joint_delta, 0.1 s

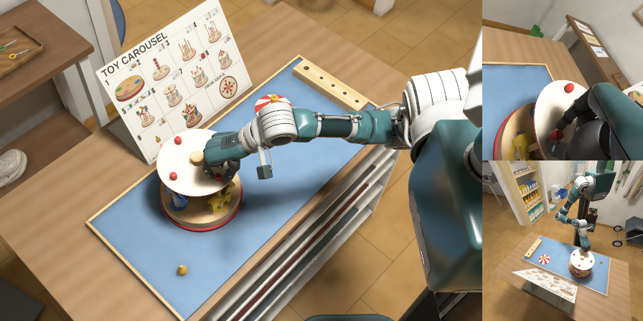R joints -15 31 7 128 19 -71 18, 427 -277 198, 10 -3 -99, 99 -8 10, 7, tips 16 32 125, 15 62 126, 7 44 67, -10 41 60, -21 40 54. Torso joints 890. Base. Camera 392 365 1193, -1 -56 -83, -100 2 1

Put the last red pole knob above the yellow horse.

R501501501504501495501503t500498500i500503500m500500501r500500500l501500500 B500500500
